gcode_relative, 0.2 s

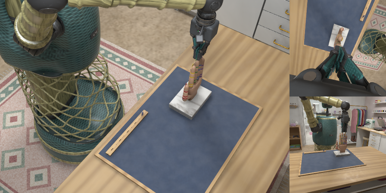R 705 -80 272, 1 0 -100, -99 17 0, 1. Camera 912 -982 1168, -26 56 -79, 90 43 1

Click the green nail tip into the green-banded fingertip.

G91 G1 X-0.7 Y0.2 Z-4.2 A0.0 B0.0 C0.0 S0.0
